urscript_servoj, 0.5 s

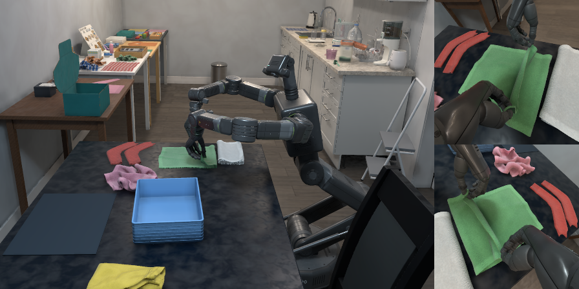R joints 113 38 -96 91 105 -71 22, 533 -109 828, -44 0 -90, 74 56 -37, 0, tips 15 45 123, 21 53 125, 4 54 125, -12 49 122, -28 51 109. L joints 119 39 -106 96 110 -63 21, 511 104 819, -45 0 -89, -72 59 36, 1, tips 15 -40 123, 20 -56 125, 5 -56 124, -12 -51 122, -28 -53 109. Torso joints 134. Base. Camera 481 2012 1632, -2 -93 -37, -100 1 2
servoj([1.9762, 0.6572, -1.6686, 1.5852, 1.8285, -1.2418, 0.3903]) # right
rq_move(255) # right
set_thumb([0.015, 0.045, 0.123]) # right
set_index([0.021, 0.053, 0.125]) # right
set_middle([0.004, 0.054, 0.125]) # right
set_ring([-0.012, 0.049, 0.122]) # right
set_little([-0.028, 0.051, 0.109]) # right
servoj([2.0840, 0.6753, -1.8459, 1.6756, 1.9257, -1.1046, 0.3694]) # left
rq_move(253) # left
set_thumb([0.015, -0.040, 0.123]) # left
set_index([0.020, -0.056, 0.125]) # left
set_middle([0.005, -0.056, 0.124]) # left
set_ring([-0.012, -0.051, 0.122]) # left
set_little([-0.028, -0.053, 0.109]) # left
set_torso([0.134])
set_base([0.000, 0.000, 0.0000])

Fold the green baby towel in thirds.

servoj([1.9042, 0.5566, -1.6834, 1.3850, 1.8526, -1.2843, 0.3409]) # right
set_thumb([0.016, 0.050, 0.121]) # right
set_index([0.021, 0.049, 0.124]) # right
set_middle([0.004, 0.051, 0.123]) # right
set_ring([-0.012, 0.048, 0.122]) # right
servoj([2.0165, 0.5952, -1.8547, 1.5027, 1.9861, -1.1773, 0.3526]) # left
rq_move(255) # left
set_thumb([0.017, -0.059, 0.116]) # left
set_index([0.020, -0.043, 0.120]) # left
set_middle([0.004, -0.053, 0.123]) # left
set_base([0.000, 0.000, -0.0001])
